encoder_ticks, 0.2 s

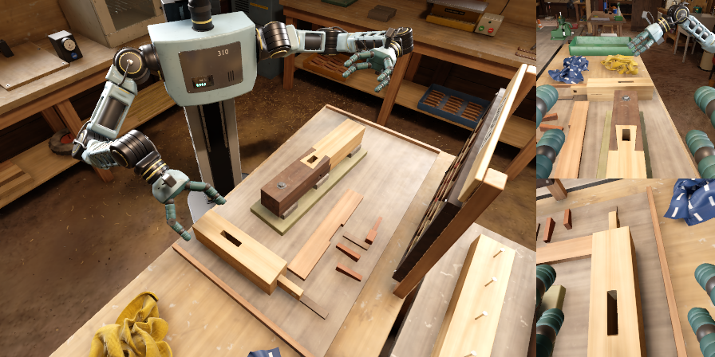R joints 38 42 -23 109 -121 69 -75, 593 -172 218, 64 47 -61, 44 -87 -21, 97, tips 19 -57 131, 19 57 131, -19 57 131, -19 -57 131. L joints 136 115 -115 101 -27 83 -156, 379 388 349, 40 -90 -14, -91 -41 3, 95, tips 19 56 131, 19 -55 131, -19 -55 131, -19 55 131. Torso joints 668. Base. Camera 1024 -178 807, -62 25 -75, 38 93 0
2478,2526,1784,3291,674,2838,1193,97,19,-57,131,19,57,131,-19,57,131,-19,-57,131,3594,3357,743,3193,1746,2987,268,95,19,56,131,19,-55,131,-19,-55,131,-19,55,131,668,0,0,2048

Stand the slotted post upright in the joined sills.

2520,2453,1656,3243,547,2861,1184,97,19,-57,131,19,56,131,-19,56,131,-19,-57,131,3594,3358,742,3193,1750,2987,267,96,19,56,131,19,-56,131,-19,-56,131,-19,56,131,667,0,0,2048
